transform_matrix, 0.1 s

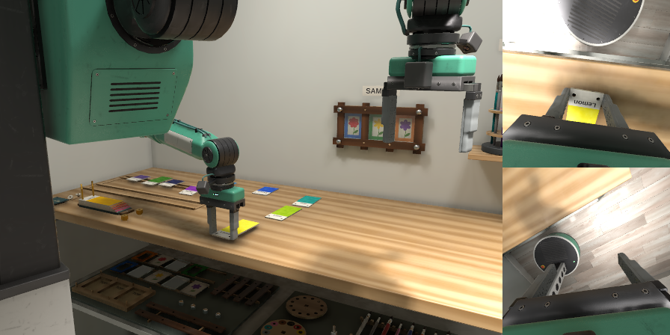R 363 -450 320, 0 0 -100, 0 -100 0, 110. L 371 71 22, 1 0 -100, -24 97 0, 58. Base. Camera -257 -757 424, 64 73 -22, 75 -66 -1
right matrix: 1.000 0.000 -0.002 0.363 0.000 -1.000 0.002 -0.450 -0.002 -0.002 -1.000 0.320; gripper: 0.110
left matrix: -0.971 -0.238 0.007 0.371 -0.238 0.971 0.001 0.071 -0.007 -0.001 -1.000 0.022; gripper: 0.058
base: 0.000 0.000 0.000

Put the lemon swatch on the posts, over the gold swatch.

right matrix: 1.000 0.000 -0.001 0.363 0.000 -1.000 0.001 -0.450 -0.001 -0.001 -1.000 0.320
left matrix: -0.984 -0.179 0.005 0.375 -0.179 0.984 0.002 0.094 -0.006 0.001 -1.000 0.053; gripper: 0.048
